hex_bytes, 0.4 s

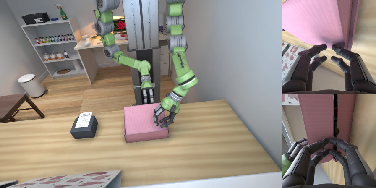R -1 569 572, 6 59 -81, -4 81 58, 0, tips 18 -7 146, 18 9 147, -18 8 147, -18 -8 146. L 46 558 432, -49 85 -21, 87 48 -8, 11, tips 18 14 146, 18 -13 146, -18 -13 146, -18 13 146. Base. Camera 683, -6 64 77, 100 9 0

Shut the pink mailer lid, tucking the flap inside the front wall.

7FC7F084A800800800FFF80086D7D280075E7BC80075E7B08008997BF8FD7727567B88287F9E48800800800800800800800800800800800800800800800
